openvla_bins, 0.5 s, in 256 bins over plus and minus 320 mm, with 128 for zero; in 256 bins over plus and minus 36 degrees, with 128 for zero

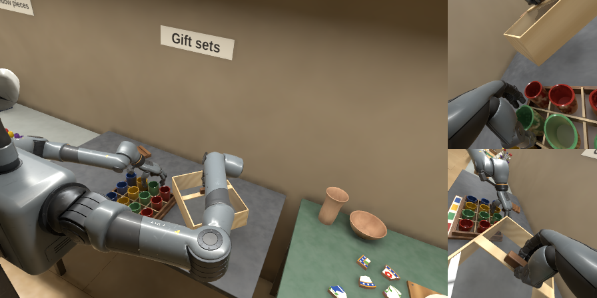R -61 161 1028, -13 82 56, -44 -55 71, 10, tips 17 34 123, 25 60 125, 6 60 125, -14 43 56. L -336 167 1208, -13 83 55, -92 11 -38, 60, tips 16 -8 123, 27 -85 124, 6 -85 124, -13 -40 66. Base. Camera 1737, 12 -84 -53

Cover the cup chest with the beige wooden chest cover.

88 117 137 132 86 104 0 128 128 128 128 128 128 128 128 128 128 128 128 113 97 118 130 115 119 159 128 128 128 128 128 128 128 128 128 128 128 128 128 128 128
